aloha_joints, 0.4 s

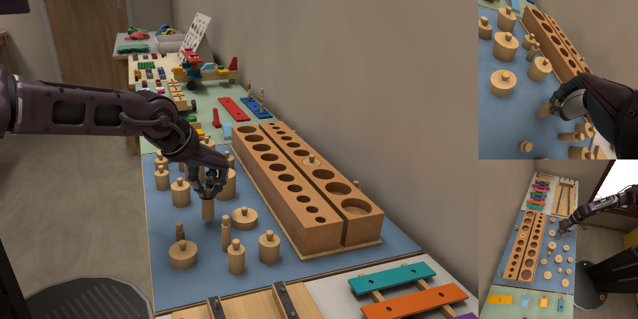R joints -50 36 25 113 42 -36 3, 237 -397 77, 0 0 -100, 99 -13 0, 5, tips 13 30 105, 21 46 105, 5 49 105, -8 34 51, -18 33 46. Torso joints 758. Base. Camera -116 -827 423, 64 62 -45, 70 -72 -1
[-0.870, 0.621, 0.436, 1.965, 0.731, -0.633, 0.056, 0.06, 0.013, 0.030, 0.105, 0.021, 0.046, 0.105, 0.005, 0.049, 0.105, -0.008, 0.034, 0.051, -0.018, 0.033, 0.046, 0.758, 0.000, 0.000, 0.000]

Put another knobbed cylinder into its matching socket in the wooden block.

[-0.710, 0.698, 0.461, 2.121, 0.682, -0.932, 0.222, 0.00, 0.013, 0.039, 0.102, 0.019, 0.042, 0.104, 0.005, 0.044, 0.103, -0.008, 0.035, 0.048, -0.018, 0.034, 0.043, 0.758, 0.000, 0.000, 0.000]
